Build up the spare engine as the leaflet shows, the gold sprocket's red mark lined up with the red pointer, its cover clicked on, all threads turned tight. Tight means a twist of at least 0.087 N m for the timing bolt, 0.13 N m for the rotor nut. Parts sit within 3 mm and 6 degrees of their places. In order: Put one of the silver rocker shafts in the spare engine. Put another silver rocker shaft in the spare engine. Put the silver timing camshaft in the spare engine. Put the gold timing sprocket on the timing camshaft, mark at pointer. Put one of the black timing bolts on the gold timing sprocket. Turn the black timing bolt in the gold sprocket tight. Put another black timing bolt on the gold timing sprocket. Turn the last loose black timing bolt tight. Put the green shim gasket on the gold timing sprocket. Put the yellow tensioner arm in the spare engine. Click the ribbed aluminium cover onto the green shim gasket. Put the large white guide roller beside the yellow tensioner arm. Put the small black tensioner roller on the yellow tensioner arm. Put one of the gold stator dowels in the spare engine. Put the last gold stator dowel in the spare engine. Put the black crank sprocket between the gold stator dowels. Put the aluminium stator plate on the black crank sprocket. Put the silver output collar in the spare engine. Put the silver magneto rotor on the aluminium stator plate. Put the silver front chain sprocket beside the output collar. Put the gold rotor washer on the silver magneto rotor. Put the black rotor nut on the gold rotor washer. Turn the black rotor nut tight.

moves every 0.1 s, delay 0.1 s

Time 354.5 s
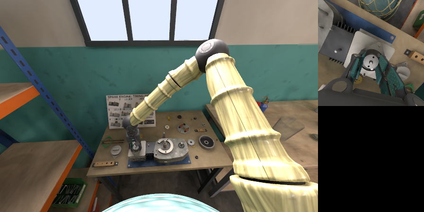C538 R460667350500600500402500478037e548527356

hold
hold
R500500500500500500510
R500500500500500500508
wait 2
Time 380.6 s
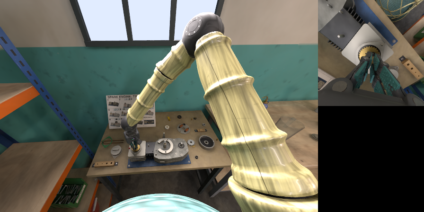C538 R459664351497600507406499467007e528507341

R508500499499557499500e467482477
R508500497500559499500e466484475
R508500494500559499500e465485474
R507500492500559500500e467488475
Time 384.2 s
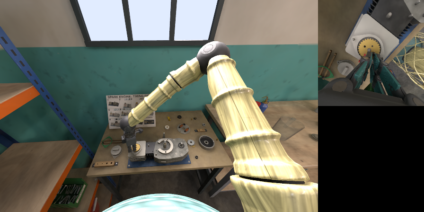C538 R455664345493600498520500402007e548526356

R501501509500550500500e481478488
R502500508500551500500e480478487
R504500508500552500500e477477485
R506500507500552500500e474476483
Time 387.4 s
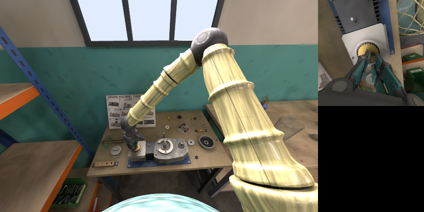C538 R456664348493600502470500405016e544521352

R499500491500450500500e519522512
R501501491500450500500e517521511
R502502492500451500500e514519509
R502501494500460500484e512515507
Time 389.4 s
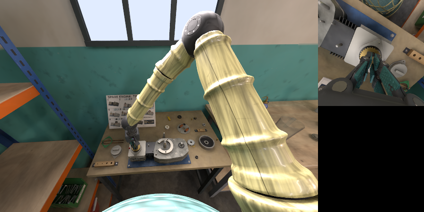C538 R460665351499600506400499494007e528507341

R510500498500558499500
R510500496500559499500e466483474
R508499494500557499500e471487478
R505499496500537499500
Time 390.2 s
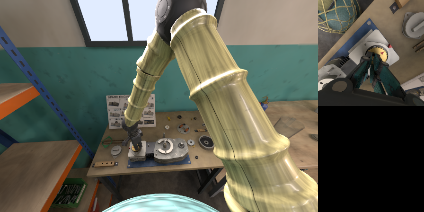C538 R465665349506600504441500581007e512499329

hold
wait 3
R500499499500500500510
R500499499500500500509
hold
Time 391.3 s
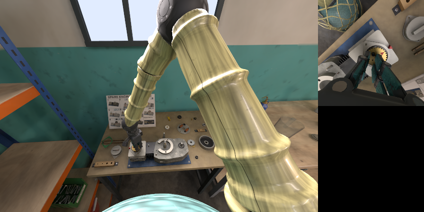C538 R464664350505600505424500565016e516500332

R491500505500441501500e534517525
R490500503500442501500e533519524
R490500500500443500500e531520523
R490500497501444500500e529522521
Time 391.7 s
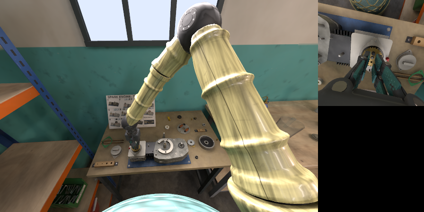C538 R460664352499600506402500483016e530508343

R491500496501446500500e527522519
R493500495500448500500e526522518
R494500494500448500500e523521516
R495500492500448500500e523522515
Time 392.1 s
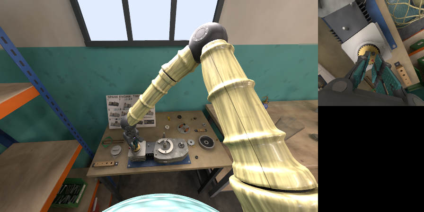C538 R456664349495600504444500417016e541518350

R497501491500449501500e521522513
R499500491500450501500e520521512
R500500492500450500500e518521511
R501501491500450500500e516520510
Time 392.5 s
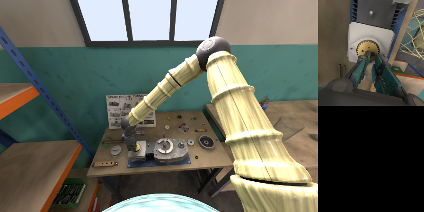C538 R456664346493600498517500401016e549527356

R502502492500453500484e513518508
R503501495500469500500e509512505
hold
hold
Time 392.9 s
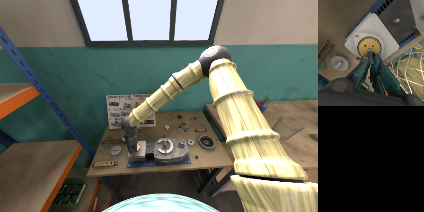C538 R457664343494600495559499419007e553532358

R499500500500502500500
R498499503500519500500
R497499506500538500500e489485494
R497499507501547500500e486483492
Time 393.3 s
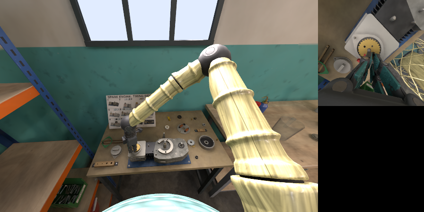C538 R456665345493600497534499406007e551529357

R498499508501549500500e483480490
R500499508500550500500e481478488
R502499508500551499500e479478487
R504499508500551499500e478478486
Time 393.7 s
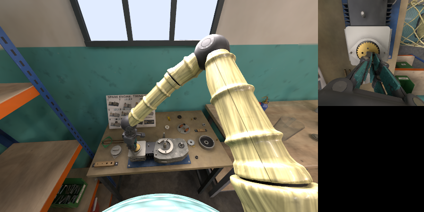C538 R456664348493600502460499408007e544521352

R505499507500551499500e477477485
R507499506500552500500e476478484
R508499504500553500500e474477482
R509499503500555499500e472478480
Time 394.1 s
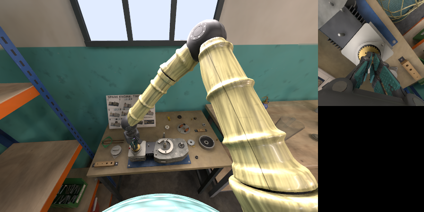C538 R459665351496600506407499463007e534511346

R510499501499557499500e469479478
R510499499499558500500e469480477
R509499496500558499500e468482477
R509499494500559499500e469484476
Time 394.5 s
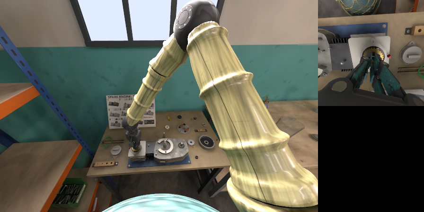C538 R463665351503600506412500547007e520503336

R507499494500548499500e475488481
R503499497500525499500e489495491
hold
hold
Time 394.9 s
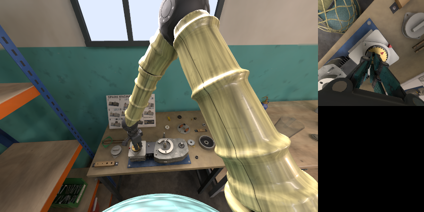C538 R465664350506600504441500581007e514500331

hold
hold
R500499499500500500510
R500499499500500501509
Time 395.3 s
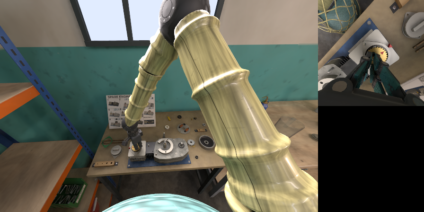C538 R465664350506600504441500581008e514500331

hold
hold
R499500501500495499500
R497499503500475499500
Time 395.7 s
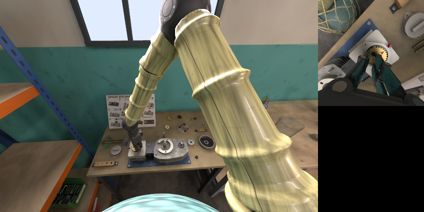C538 R465664350506600504439500579016e514500331

R494499505500453500500e525511519
R492499506500442501500e533516525
R491500504500441501500e533519525
R490500501500442500500e531520523
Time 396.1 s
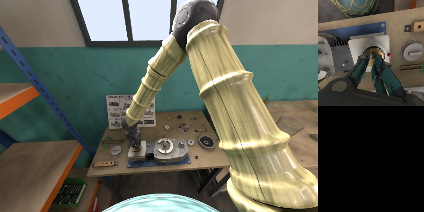C538 R461664351501600506401500513016e526506340

R490500498501443500500e529522521
R491500497501445500500e527522519
R492500496500448500500e525522517
R493500494500449500500e524522516
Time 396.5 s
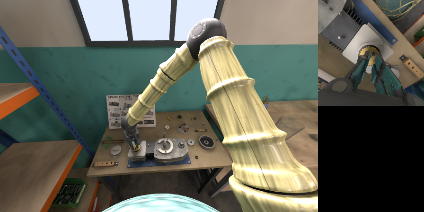C538 R457664350496600505424500435016e538515349

R495500493500448501500e522521514
R496500492500448501500e520521513
R498500491500449500500e519521512
R500501491501450500500e518521511
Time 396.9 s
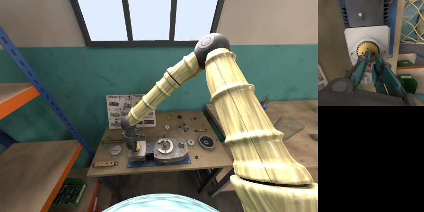C538 R456664347493600500491500400016e547524355

R501501491500451500500e516520510
R502501491500451500500e515519509
R502501494500462500484e511514506
R501501497500481500500
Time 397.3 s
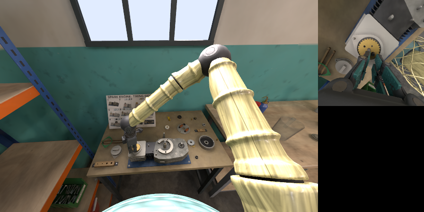C538 R456664343494600496556500417016e553532358

hold
hold
hold
hold
R499500501500511500500
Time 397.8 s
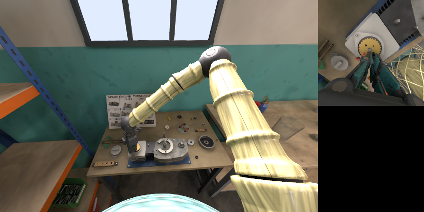C538 R456664343495600496559500419007e554532358

R498500505500531500500e492489496
R497500507500545500500e488485494
R498500508500550500500e487482492
R500499509500550500500e483479489
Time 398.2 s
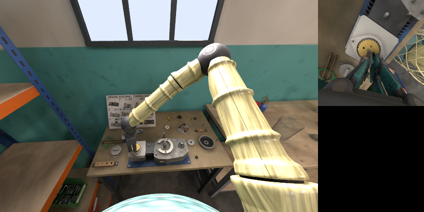C538 R455665346493600499514500401007e549527356

R502499509500550500500e481478488
R503499508500551500500e480478487
R504500507500551499500e478478486
R506499506500551499500e477478485
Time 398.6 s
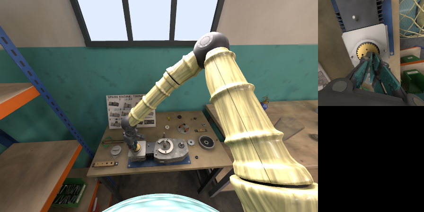C538 R456664349494600503441499419007e541518350

R507499505500552499500e476478484
R508499504500553499500e474478482
R509499502500554499500e472478480
R510499500500556499500e471479479
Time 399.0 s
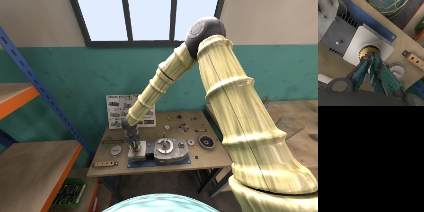C538 R460664351498600506401499484007e531509343

R510499498500558499500e469480477
R509499496500559499500e468482476
R508499494500557499500e470484477
R505499495500536500500e481490485
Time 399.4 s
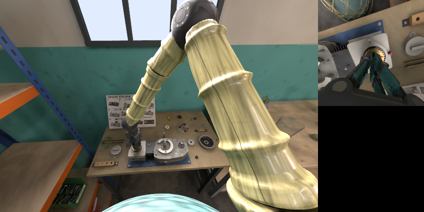C538 R464664350504600505425500566007e517501333

R502499498500513500500e493496495
R501499500
R501499500500500500500
R500499500
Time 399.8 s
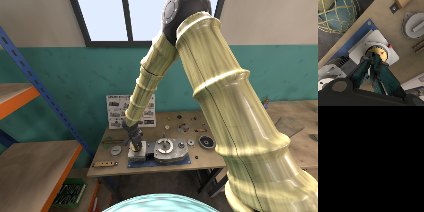C538 R465665349505600504441500581007e515500332

hold
hold
hold
R500499500500500500510
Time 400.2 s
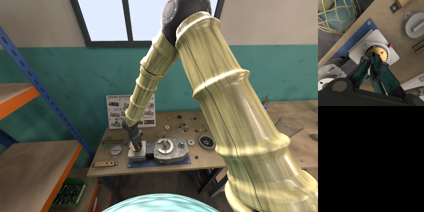C538 R465665349505600504441500581007e515500332

R500499500500500500509
hold
hold
R498500501500487500500
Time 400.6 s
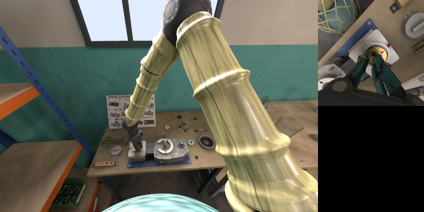C538 R465664350505600504441500581016e516500332

R496499504500463500500e520509514
R494499506500446500500e531515522
R492500505500441500500e533519524
R490500502501442500500e531520523
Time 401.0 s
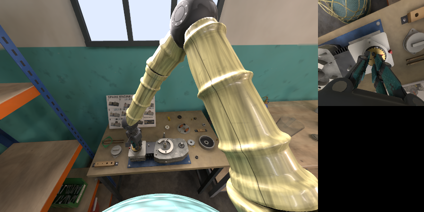C538 R463664351503600506406500534016e527506340

R490500499501444500500e529520521
R490500498500446500500e526520519
R492500497500447501500e524520516
R493500495500448501500e523521515
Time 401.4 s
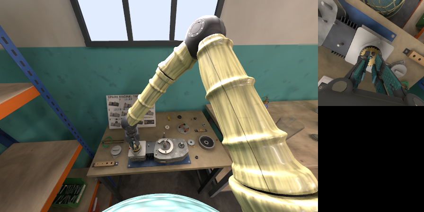C538 R458664351497600506412500453016e538515348

R494500493500449500500e522522515
R495500492501451500500e520521513
R497501492501451500500e519520512
R499501492500451500500e517520511
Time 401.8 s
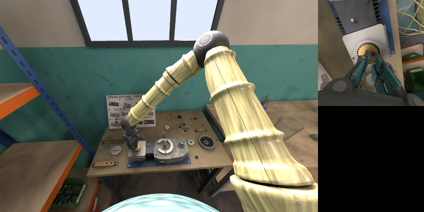C538 R456664348494600502469500405016e547524354

R500500491500450500500e516519510
R501501491500450500500e516519509
R502501492500452500484e514518508
R502501495500468500500
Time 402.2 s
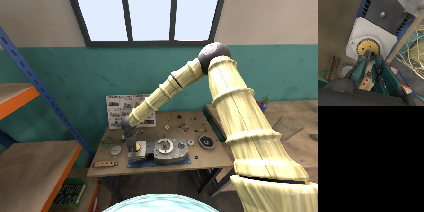C538 R456664344494600497542500409016e553532358

R501500498500487500500
hold
R500500500499502500500
R498500502499517500500
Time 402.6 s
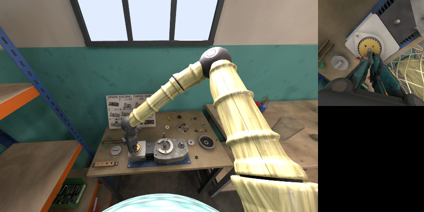C538 R457665344494600496559500419007e554533359

R497500505500537500500e490488495
R497500507500547499500e486484493
R498500508500549500500e484482491
R500500509500549500500e483481490
